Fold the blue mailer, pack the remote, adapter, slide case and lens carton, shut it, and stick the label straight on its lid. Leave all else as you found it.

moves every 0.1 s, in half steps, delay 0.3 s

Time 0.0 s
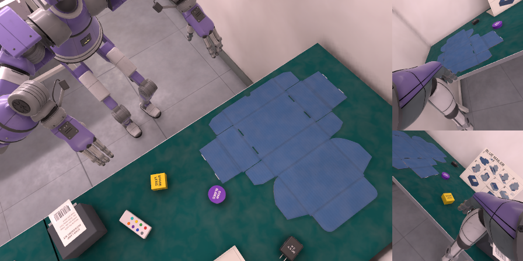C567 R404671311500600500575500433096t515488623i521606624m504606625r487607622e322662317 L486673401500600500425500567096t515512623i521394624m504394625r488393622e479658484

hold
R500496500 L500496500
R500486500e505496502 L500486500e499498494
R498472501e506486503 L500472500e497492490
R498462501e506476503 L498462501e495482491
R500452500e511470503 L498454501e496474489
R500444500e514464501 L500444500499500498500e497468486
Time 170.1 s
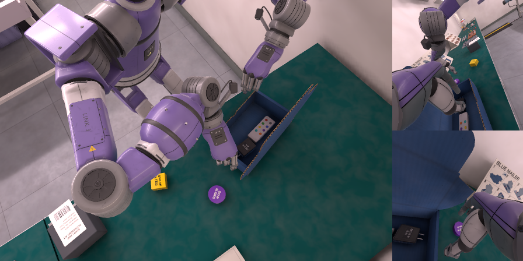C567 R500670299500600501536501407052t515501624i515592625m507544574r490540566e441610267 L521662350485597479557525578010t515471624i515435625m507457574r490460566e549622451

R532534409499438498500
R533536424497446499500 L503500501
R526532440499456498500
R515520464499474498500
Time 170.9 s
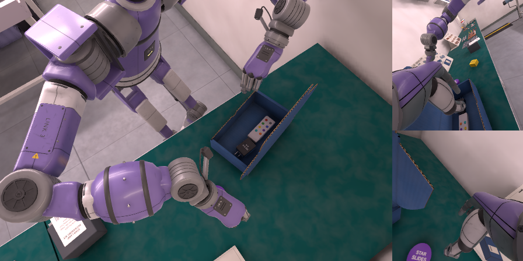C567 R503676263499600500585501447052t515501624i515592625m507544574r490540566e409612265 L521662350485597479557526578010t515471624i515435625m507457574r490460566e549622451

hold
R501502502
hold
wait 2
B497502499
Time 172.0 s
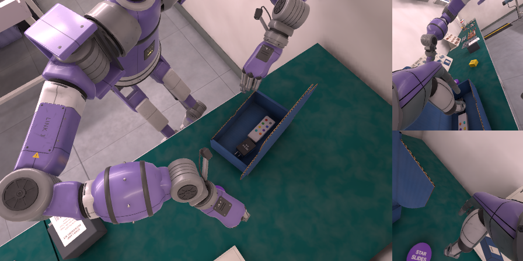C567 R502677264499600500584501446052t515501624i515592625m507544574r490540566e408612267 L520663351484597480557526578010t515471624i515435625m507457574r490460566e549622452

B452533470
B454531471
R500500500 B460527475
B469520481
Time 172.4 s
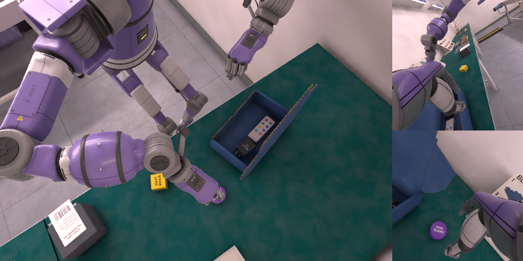C567 R486676280499600500580501440052t515501624i515592625m507544574r490540566e392612289 L510662365483597481563526573010t515471624i515435625m507457574r490460566e547622463

B480513488
B493505495
hold
hold
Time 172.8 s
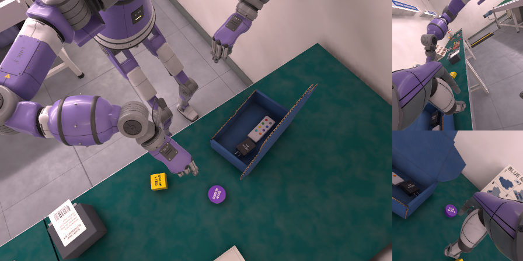C567 R470676298499600500575500434052t515501624i515592625m507544574r490540566e377612313 L501662380482597482568526568010t515471624i515435625m507457574r490460566e545622475

hold
hold
hold
hold
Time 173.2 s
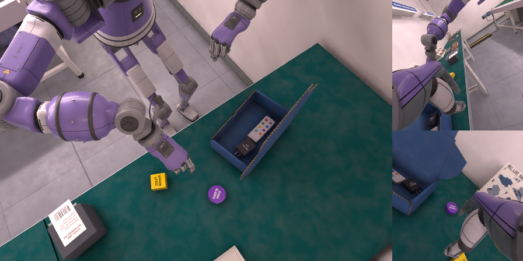C567 R469676298499600500575501434052t515501624i515592625m507544574r490540566e376612315 L500662381482597482569526568010t515471624i515435625m507457574r490460566e545622476

hold
R519504485500492500500
R539510467500484500500
R556516453500478500500
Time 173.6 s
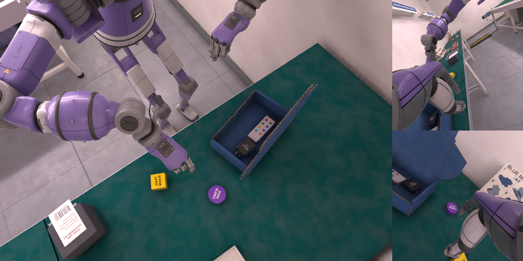C567 R469676299499600500575501434052t515501624i515592625m507544574r490540566e376612315 L500662381482597482569526568010t515471624i515435625m507457574r490460566e545622476

R568520442500474500500
R572520440500472500500
R572520440499472498500e582508491
R560516448499478498500
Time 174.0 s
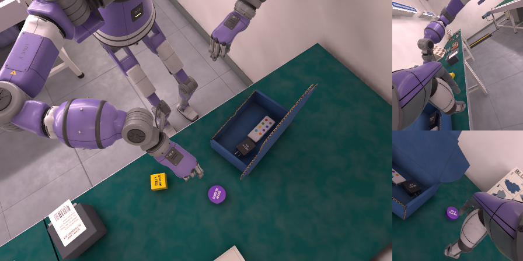C567 R476678292499600500581501442052t515501624i515592625m507544574r490540566e383612314 L500662381482597482569526568010t515471624i515435625m507457574r490460566e545622476

R545510461499484498500
R525506479499490498500
hold
hold
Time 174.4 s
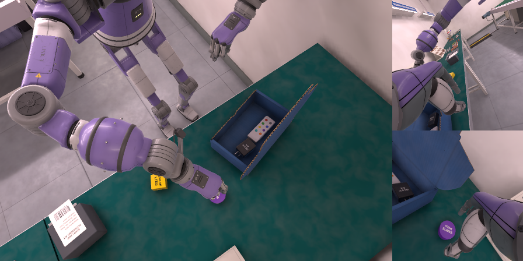C567 R491682280499600501591502459052t515501624i515592625m507544574r490540566e401615312 L500662381482597482569526568010t515471624i515435625m507457574r490460566e545622476

hold
hold
R499500498
R498498497
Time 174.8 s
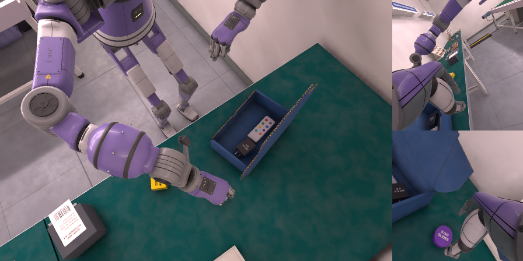C567 R494683278499600500593501463052t515501624i515592625m507544574r490540566e405616312 L500662381482597482569526568010t515471624i515435625m507457574r490460566e545622476

hold
hold
hold
R502528499
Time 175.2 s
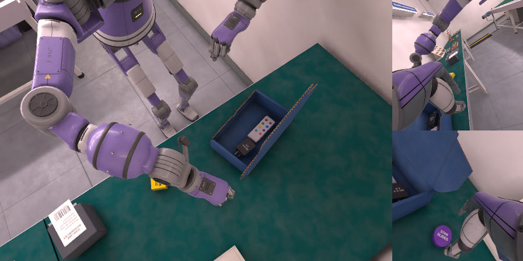C567 R494683277499600500593501463052t515501624i515592625m507544574r490540566e405616312 L500662381482597482569526568010t515471624i515435625m507457574r490460566e545622476

R503556501
R503570501
R503568501e517530506
R503558501e517524506
R503544501
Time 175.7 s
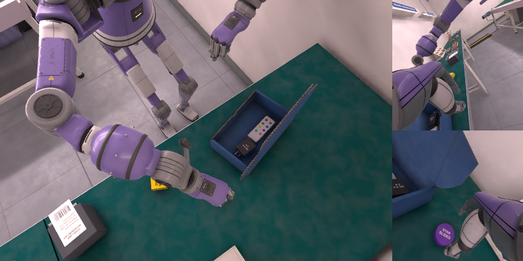C567 R494689277499600500593501463052t515501624i515592625m507544574r490540566e406619312 L500662381482597482569526568010t515471624i515435625m507457574r490460566e545622476

R500524500
hold
hold
Rt500503500i500497500
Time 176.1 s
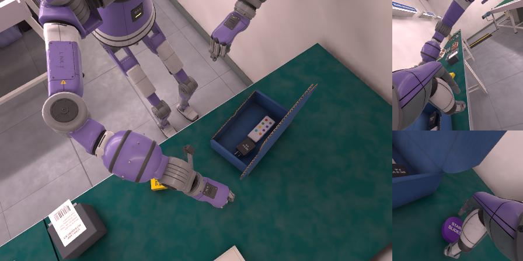C567 R495702277499600501593501463052t515501624i515592625m507544574r490540566e410625314 L500662381482597482569526568010t515471624i515435625m507457574r490460566e545622476

Rt500506500i500495500
Ri500495500
Rt500505500i500495500
Rt500505500i500495500
Rt500505500i500495500
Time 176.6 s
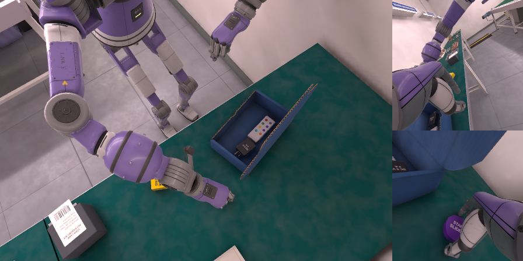C567 R495703277499600500593501463048t515504624i515590625m507544574r490540566e410626314 L500662381482597482569526568010t515471624i515435625m507457574r490460566e545622476

Rt500504500i500495500
Rt500504500i500495500
Rt500503500i500495500
Rt501500500i500499500
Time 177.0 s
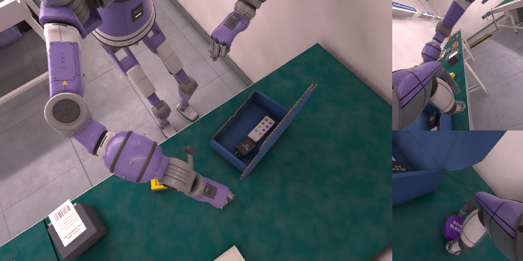C567 R495703277499600500593501463039t515510624i515583625m507544574r490540566e410626314 L500662381482597482569526568010t515471624i515435625m507457574r490460566e545622476

Rt501507500i501493500m500500499r500500499
Rt501514499i501487499m500500497r500500497
Rt500518498i501483497
Rm500500497r500500497
Rt501519497i502482497m500500497r500500497
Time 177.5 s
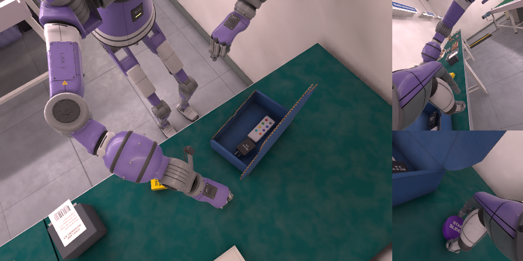C567 R495702277499600500593501463034t515512624i515579626m507544573r490540566e410626314 L500662381482597482569526568010t515471624i515435625m507457574r490460566e545622476

Rm500500497
Rm500500497r500500497
R500496500m500500497
R500474500m500500497r500501497
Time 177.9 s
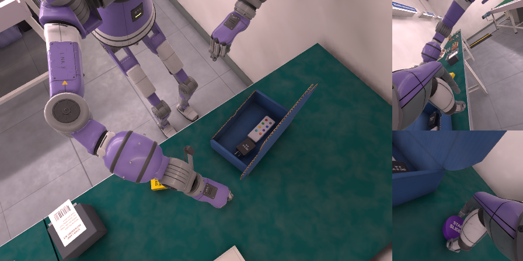C567 R495702277499600500593501463033t515513624i515578625m507544569r490540561e410626314 L500662381482597482569526568010t515471624i515435625m507457574r490460566e545622476

R500448500
R497428504500496500500m500500497r500501498
R495416512500492500500e477456492
R486424533501476502500
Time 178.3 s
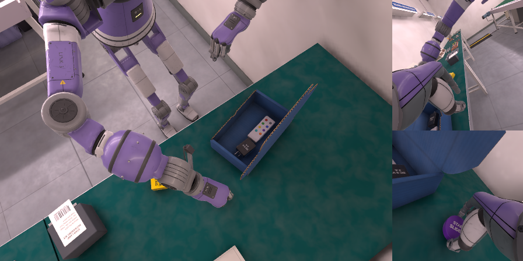C567 R495699277499600500593501463033t515513624i516579625m507544565r490541558e409625313 L500662381482597482569526568010t515471624i515435625m507457574r490460566e545622476

R480442555501462502500m500501499r500501499
R493462575502454499500
R519478588502452499500
R545494594501456502500e534500499
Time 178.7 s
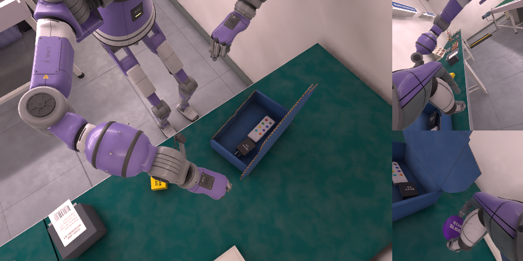C567 R493682282499600500597501475033t515513624i516579625m507544563r490541557e403617312 L500662381481597482569526568010t515471624i515435625m507457574r490460566e545622476

R565500601501460502500e556502501
R574502601502462499500e566506504
R575502602502462499500
R572502600500464500500
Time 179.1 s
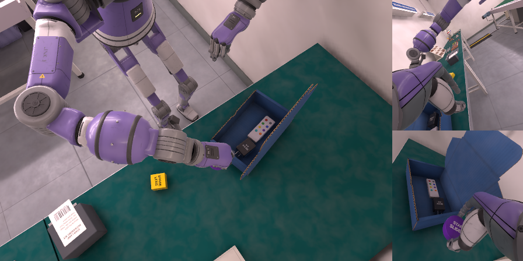C567 R498678301499600499600501508033t515513624i516579625m507545562r490542556e402615312 L500662381482597482569526568010t515471624i515435625m507457574r490460566e545622476

R571502598500464500500
R566502589502468499500e577508523
R559500582502470499500
R548500565500476500500
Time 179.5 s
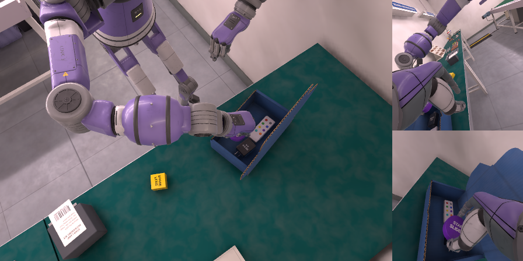C567 R512679321499600499594501533033t515513624i516579625m507545562r490542556e418617314 L500662381482597482569526568010t515471624i515435625m507457574r490460566e545622476

R533502548500484500500
R519500526500490500500
hold
hold
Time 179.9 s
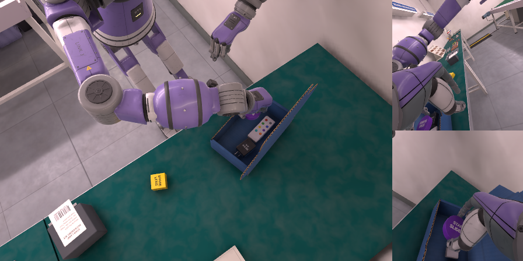C567 R526679340499600500584501554033t515513624i516579625m507545562r490542556e434619320 L500662381482597482569526568010t515471624i515435625m507457574r490460566e545622476

hold
R497532499
R497566499
R498584501e506540510
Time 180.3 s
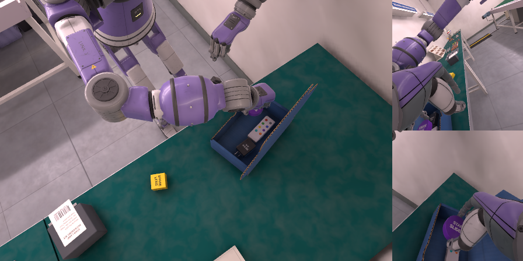C567 R527679342499600500582501557033t515513624i516579625m507545562r490542556e437620321 L500662381482597482569526568010t515471624i515435625m507457574r490460566e545622476

R500582500e508540514
R500568500e505536513
R500550500t501514498i501486498r500501500e504528511
R500526500t500505500i500495500r500501500
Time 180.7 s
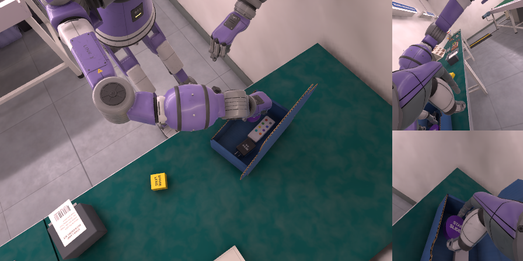C567 R527691342499600500582501557033t515513624i516579625m507545562r490542556e437626323 L500662381482597482569526568010t515471624i515435625m507457574r490460566e545622476

R500508500t500499500i500501500r500499500
Rt500499500i500501500r500499500
Rt500499500i500502500
Rt500498500i500502500
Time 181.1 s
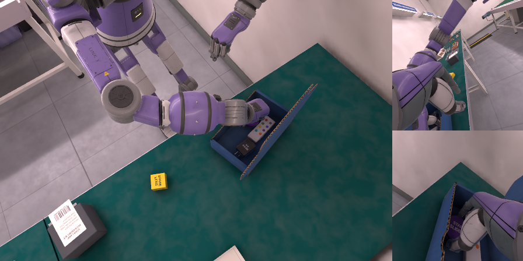C567 R527702342499600500582501557035t515512624i515579626m507545562r490543556e439632325 L500662381482597482569526568010t515471624i515435625m507457574r490460566e545622476

Rt500495500i500506500m500500502r500500502
Rt500494500i500506500m500499506r500499505
Rt500497500m500498507r500499505
Rm500499507r500499506
Rm500500506r500499505
hold
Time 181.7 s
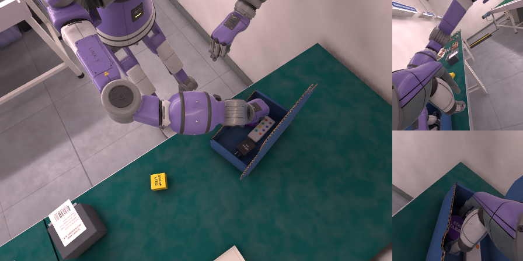C567 R527702342499600500582501557044t515506624i515587626m507544566r490541559e438633325 L500662381482597482569526568010t515471624i515435625m507457574r490460566e545622476

Rr500500502
hold
hold
R500472500t500499500i500501500
R500442500
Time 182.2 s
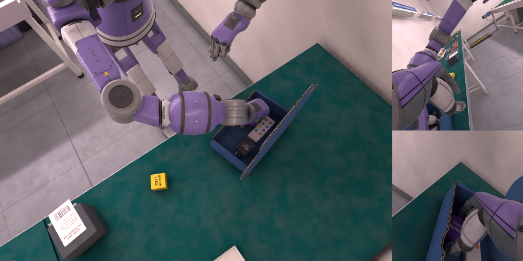C567 R527702342499600500582501557044t515506624i515587626m507543574r490540565e438633325 L500662381482597482569526568010t515471624i515435625m507457574r490460566e545622476

R500414500
R496404497500502500500e487442480
R475412484500504500500e465444474
R448440467500508500500e441462469
